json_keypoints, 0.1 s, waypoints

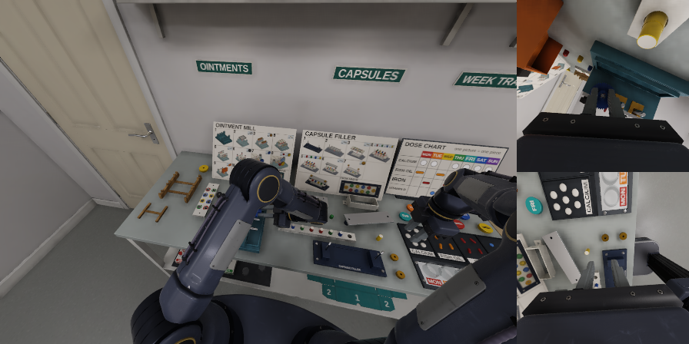R 412 -420 173, 0 1 -100, -100 0 0, 31. L 463 73 85, 18 86 -47, -94 0 -34, 18. Base. Camera 54 13 706, 71 13 -69, 18 -98 0
{"right": {"points": [412.9, -420.9, 292.9, 437.8, -419.9, 172.8, 387.1, -419.8, 173.0]}, "left": {"points": [441.9, -30.4, 142.3, 445.0, 73.1, 78.8, 481.0, 73.0, 92.0]}, "base": [0.0, 0.0, 0.000]}

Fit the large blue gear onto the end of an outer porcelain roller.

{"right": {"points": [413.0, -420.2, 293.0, 437.9, -419.3, 172.9, 387.1, -419.1, 173.1]}, "left": {"points": [443.9, -22.8, 142.8, 453.6, 80.8, 82.2, 472.8, 81.1, 89.2]}, "base": [0.2, 0.3, 0.000]}
